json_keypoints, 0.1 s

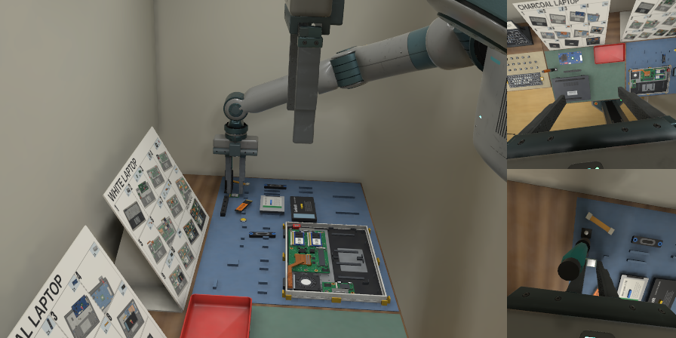R 592 -624 24, 0 0 -100, -100 4 0, 24. L 486 192 513, 0 0 -100, 0 -100 0, 128. Base. Camera 550 908 736, -1 -92 -39, -100 -1 3
{"right": {"points": [592.3, -624.1, 143.9, 614.3, -624.6, 23.9, 569.9, -622.7, 24.0]}, "left": {"points": [486.2, 192.2, 633.0, 486.1, 118.3, 513.0, 485.9, 266.3, 513.0]}, "base": [0.0, 0.0, 0.000]}

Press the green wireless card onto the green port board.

{"right": {"points": [592.8, -623.0, 133.2, 614.8, -624.6, 13.2, 570.4, -623.0, 13.2]}, "left": {"points": [486.3, 192.5, 632.9, 486.1, 118.4, 513.0, 485.9, 266.4, 512.9]}, "base": [0.0, 0.2, 0.000]}
